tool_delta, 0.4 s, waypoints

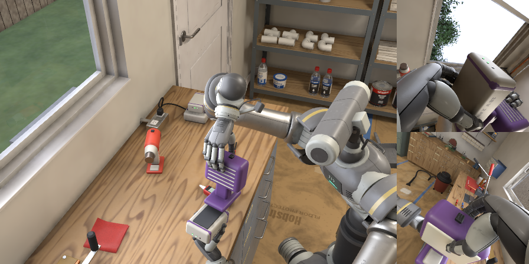R 52 749 828, 9 98 -20, -51 -12 -85, 43, tips 14 9 105, 18 65 105, 4 65 106, -11 65 102, -23 64 91. L 8 912 773, 30 -87 39, 84 5 -54, 69, tips 13 3 105, 17 -79 105, 4 -79 106, -11 -79 103, -23 -70 91. Camera 1179, -2 61 79, 100 3 0

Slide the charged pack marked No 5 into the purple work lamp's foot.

R501500498500500500485t503548480i499474492m500484495r500495499l500498500 L489502512500500499485t501454496i500531497m500519498r500507500l500500500
